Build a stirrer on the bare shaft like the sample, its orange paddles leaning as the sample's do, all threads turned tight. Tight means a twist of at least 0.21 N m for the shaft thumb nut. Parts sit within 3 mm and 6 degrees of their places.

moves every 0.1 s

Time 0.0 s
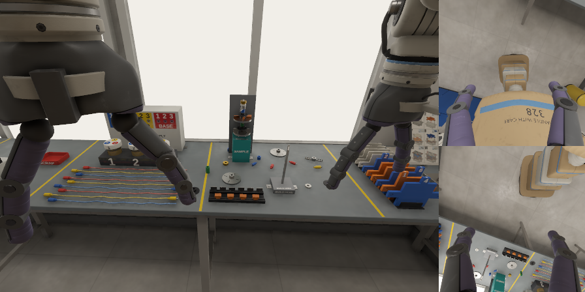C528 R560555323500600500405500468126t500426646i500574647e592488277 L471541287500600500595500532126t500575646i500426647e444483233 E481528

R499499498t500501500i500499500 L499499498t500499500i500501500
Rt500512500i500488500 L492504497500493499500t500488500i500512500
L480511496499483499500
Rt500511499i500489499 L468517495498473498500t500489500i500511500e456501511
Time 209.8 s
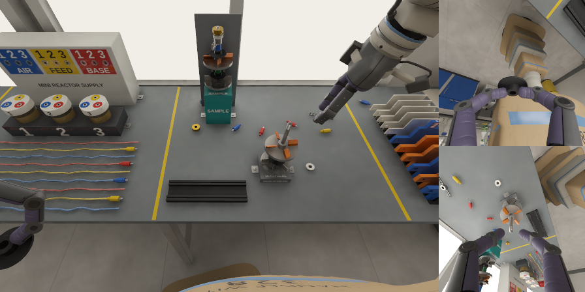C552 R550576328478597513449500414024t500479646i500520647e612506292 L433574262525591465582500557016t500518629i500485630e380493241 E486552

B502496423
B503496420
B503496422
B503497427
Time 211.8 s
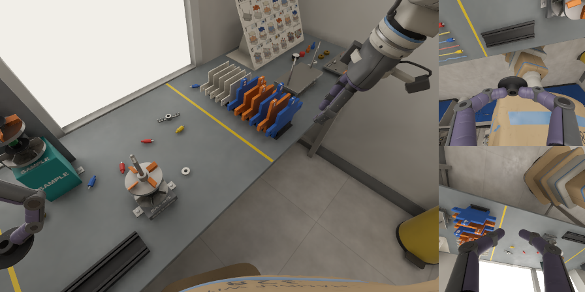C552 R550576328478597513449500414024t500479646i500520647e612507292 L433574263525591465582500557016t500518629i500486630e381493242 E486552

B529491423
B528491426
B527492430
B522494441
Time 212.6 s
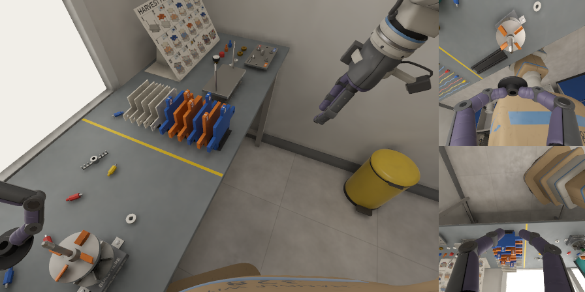C552 R550576328478597513449500414024t500479646i500520647e612506291 L433574262524591465582500557016t500518629i500486630e380493241 E486552

hold
hold
hold
hold
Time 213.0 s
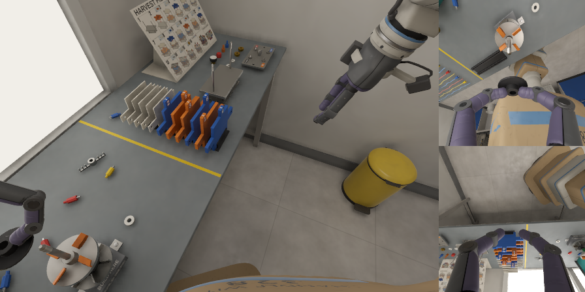C552 R550576328478597513449500414024t500479646i500520647e612506292 L433574262525591466582500557016t500518629i500486630e380493241 E486552

L499512499
L498524498
L497530497500499500500
L497528497e492520514
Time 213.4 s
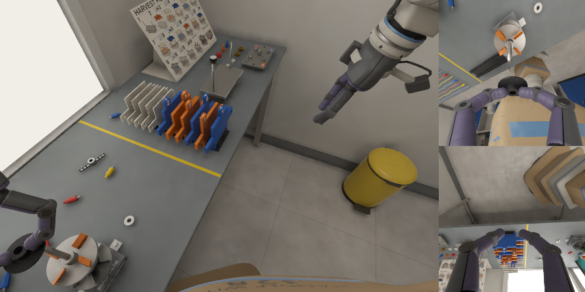C552 R549576328478597513449500414024t500479646i500520647e612506292 L432582262525590465582500558016t500518629i500486630e379497245 E486552

L498517497e494516510
hold
hold
L500498499
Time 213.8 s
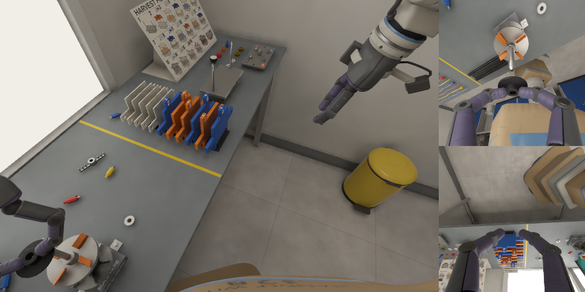C552 R549576328478597513449500414024t500479646i500520647e612507292 L432587262525590465581500558016t500518629i500486630e377501247 E486552

hold
hold
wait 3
L501499499
hold
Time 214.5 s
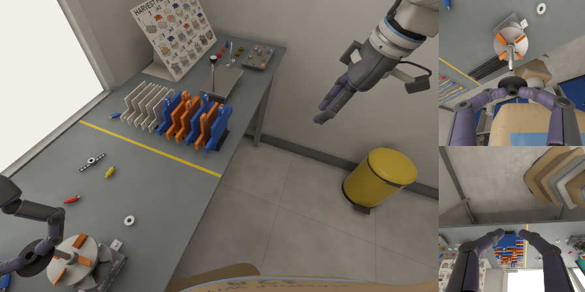C552 R549576328478597513449500414024t500479646i500520647e612507292 L432587262525591466581500558016t500518629i500486630e377501247 E486552

hold
hold
L494503507
L488508514
L490512512
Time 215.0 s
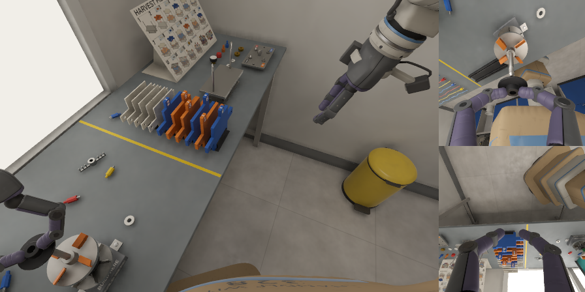C552 R549576328478597513449500414024t500479646i500520647e612507292 L430588265525590465581500558016t500518629i500486630e378502249 E486552

L495516505e499512510
L499520500e496519512
L500525499
L500532499
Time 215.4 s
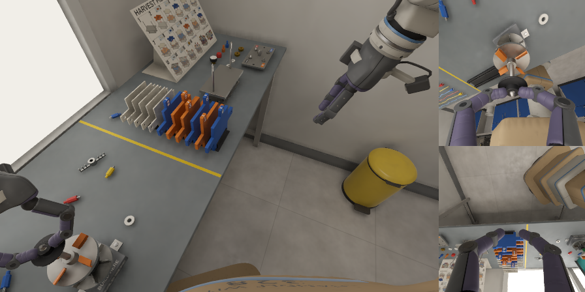C552 R549576328478597513449500414024t500479646i500520647e612507292 L429597267525590465581500558016t500518629i500486630e376509253 E486552

L500533499
L500527499e498523511
L500517499e498519507
L500508499
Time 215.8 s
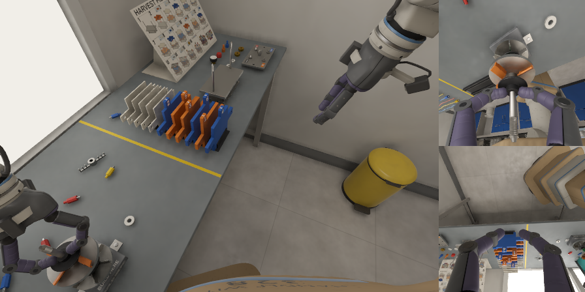C552 R549576328478597513449500414024t500479646i500520647e612507292 L429609266525590465581500558016t500518629i500486630e376517257 E486552

hold
hold
hold
Lt500496499i500509496
L500498499t500501500i500501500
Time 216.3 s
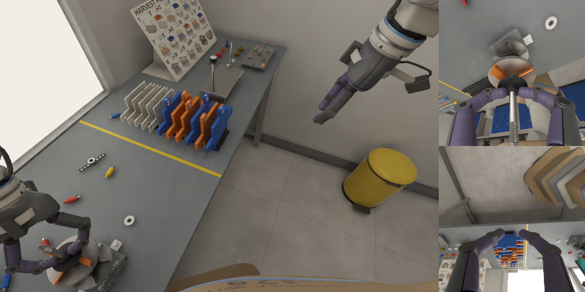C552 R549576328478597513449500414024t500479646i500520647e612506292 L429609266525591466581500558016t500518629i500486630e375518258 E486552

L500497499t500502500i500498500
Lt500504500i500496500
L500498499t500509501i500490500
L500497500i500489500
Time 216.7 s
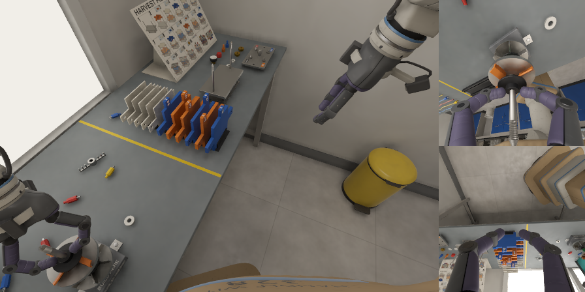C552 R549576328478597513449500414024t500479646i500520647e612506292 L429609266525591466581500558024t500522630i500481630e375517257 E486552

L498492502t500504500i500492500
L496488504i500497500
L493487508
L493488509
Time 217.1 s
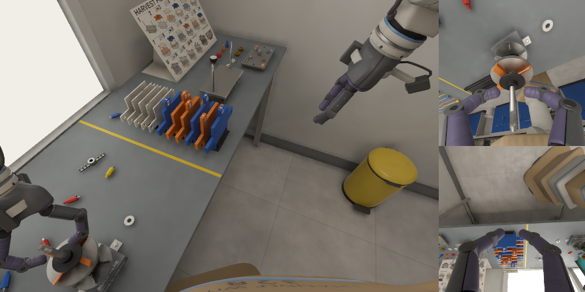C552 R549576328478597513449500414024t500479646i500520647e612506292 L427605269525591466581500558036t500527630i500474631e375515256 E486552

L495492506
hold
hold
hold
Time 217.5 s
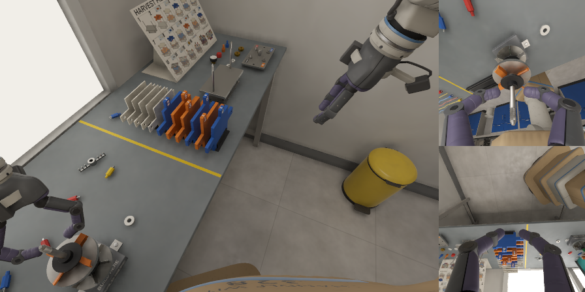C552 R549576328478597513449500414024t500479646i500520647e612506292 L426603271525591466581500558036t500526630i500474630e376514256 E486552

R500496498e500505506 L500496499e499504501
R500489498e500511513 L500490499e494509502
R499481499e499507515 L500482499e492510503
R500477499e498494510 L500478499e493508503
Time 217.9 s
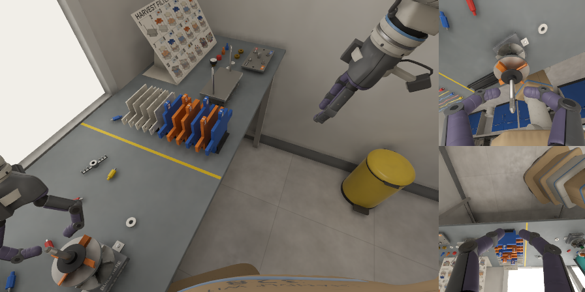C552 R549576328478597513449500414024t500479646i500520647e612514296 L426603271525591466581500558036t500526630i500474630e373521256 E486552

R500479499e498484504 L500479498e496507504
R500485498e498485502 L500485498e498509504
Le501508504
R500497499 L500498499
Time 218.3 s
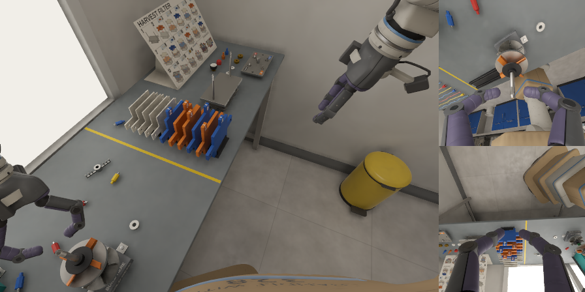C552 R549576328478597513449500414024t500479646i500520647e612514297 L426603271525591466581500558036t500526630i500474630e372530258 E486552

hold
hold
hold
E504500
E521500
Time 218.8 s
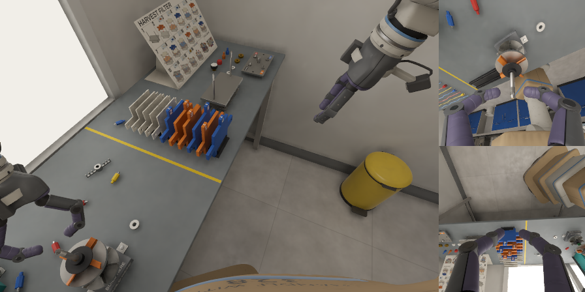C552 R550576328478597513448500415024t500479646i500520647e613514296 L426603272524591465582500557036t500526630i500474630e372530258 E486552

E550499
E584497
E616496
E637495
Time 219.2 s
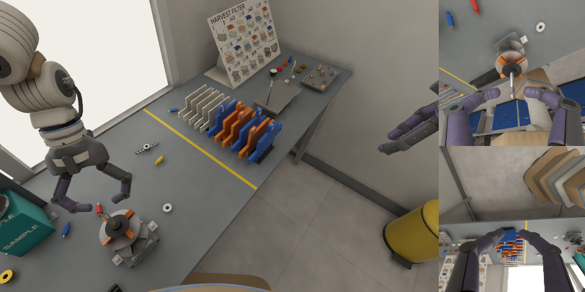C552 R575576310483597519427500432024t500479646i500520647e627514262 L440603289514591460594500533036t500526630i500474630e385530291 E502551

E647495
E643496
R499499499 E624496
E594497
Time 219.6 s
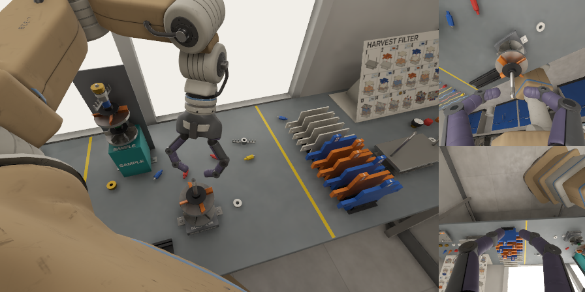C550 R608577246498597526400500490024t500479646i500520647e620515176 L489604311487591460595500469036t500526630i500474630e446530347 E540550

E558498
hold
hold
hold
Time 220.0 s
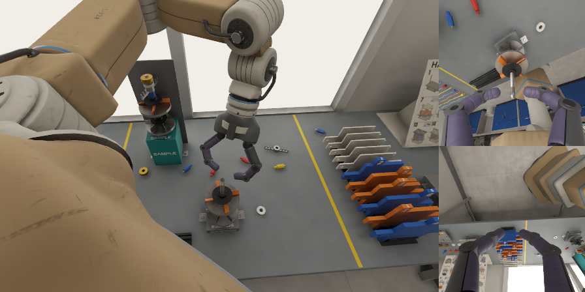C550 R610577229501597526400500505024t500479646i500520647e611515159 L501604312481591462590500456036t500526630i500474630e464531353 E548550

hold
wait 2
L497505506505494499500
L496511513509487498500e487497501
L495514517511484498500e485495501
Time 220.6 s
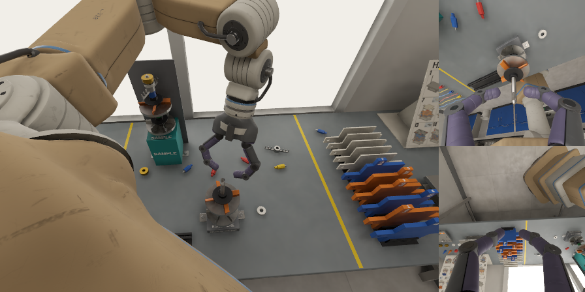C550 R610577229501597526400500505024t500479646i500520647e611515159 L500606314484592465592501460036t500526630i500474630e461530353 E548550

L495515518511484497500e485494500
L496517516511485497500e489496500
L497518515511485497500e492498500
L496522515511484497500e494505500
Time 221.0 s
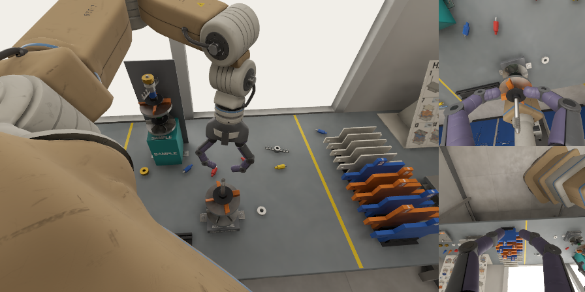C550 R610577229501597526400500505024t500479646i500520647e611515159 L499614322495598479599502485036t500526630i500474630e456529354 E548550

L496524514511484497500
L494526511510484495500
L493529508509484493500
L489529504507484491500
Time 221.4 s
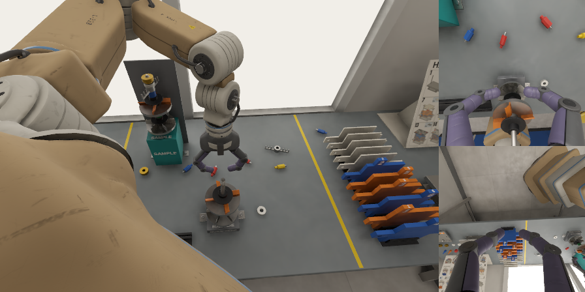C550 R610577229501597526400500505024t500479646i500520647e611515159 L498624327503600491600498506036t500526630i500474630e451535354 E548550

L486528500504485489500
L483523496501486487500
L480520494500487486500
L478515493499488485500
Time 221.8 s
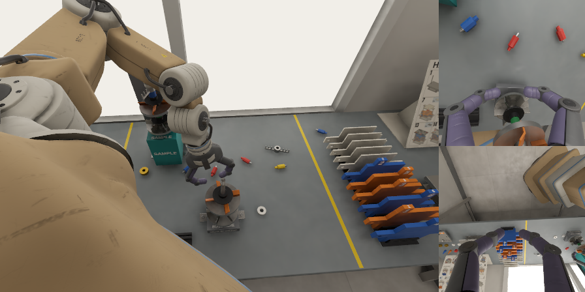C550 R610577229501597526400500505024t500479646i500520647e611515159 L492636327522598498594480529036t500526630i500474630e435544352 E548550

L475513492498488484500
L472509493498489484500
L471507495498489484500
L470504496499489484500
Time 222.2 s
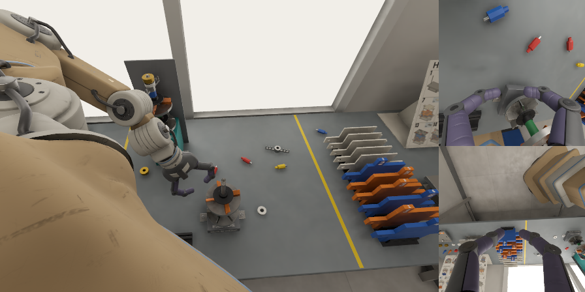C550 R610576229501597526400500505024t500479646i500520647e612515159 L482641324542591500581462544036t500526630i500474630e408546340 E548550

L468503498500488483500e464484470
L466502501500488483500e479484481
L463501503501488483500e491488491
L461499506502488484500e499496499
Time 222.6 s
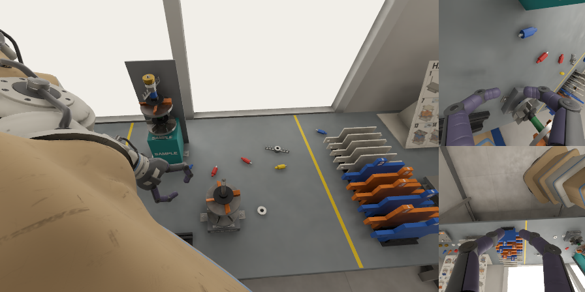C550 R610577230501597526400500505024t500479646i500520647e612515160 L469643325560579509562447558036t500526630i500474630e398540331 E548550

L459497510503487486500e505507506
L456496515503486487500e509514510
L456496518503486488500e510522510
L458495523502488490500
